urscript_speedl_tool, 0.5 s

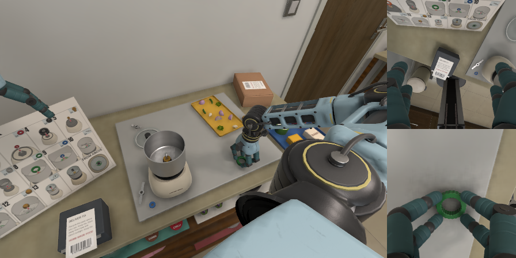R 197 624 429, 0 100 0, 51 0 -86, 23, tips 19 -20 131, 19 20 131, -19 20 131, -19 -21 131. L -382 277 278, 0 100 0, 69 0 72, 112, tips 19 66 131, 19 -66 131, -19 -66 131, -19 66 131. Base. Head -46 46. Camera 657, 0 72 69, 100 0 0

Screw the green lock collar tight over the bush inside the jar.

speedl(in_tool([0.000, 0.000, 0.000, 0.00, 0.00, 0.00]), a=5) # right
rq_move(248) # right
set_thumb([0.000, 0.018, 0.001]) # right
set_index([0.000, 0.000, 0.000]) # right
set_middle([0.000, 0.005, 0.000]) # right
set_ring([0.000, -0.004, 0.000]) # right
speedl(in_tool([0.000, 0.000, 0.000, 0.00, 0.00, 0.00]), a=5) # left
rq_move(0) # left
set_thumb([0.000, 0.000, 0.000]) # left
set_index([0.000, 0.000, 0.000]) # left
set_middle([0.000, 0.000, 0.000]) # left
set_ring([0.000, 0.000, 0.000]) # left
set_base([0.000, 0.000, 0.000])
set_head([0.00, 0.00])
